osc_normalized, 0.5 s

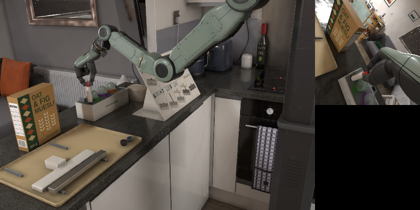R 820 -33 191, 10 -15 -98, 87 49 1, 0, tips 19 43 149, 22 70 150, 8 54 76, -13 52 67. Base. Camera -173 976 603, 48 -80 -37, -86 -50 -4

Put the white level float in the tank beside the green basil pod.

[0.005, -0.002, -0.104, 0.020, -0.020, 0.000, 1.00, 0.008, 0.000, 0.000, 0.000, 0.000, 0.000, 0.000, 0.000, 0.000, 0.000, 0.000, 0.000, 0.000, 0.000, 0.000]
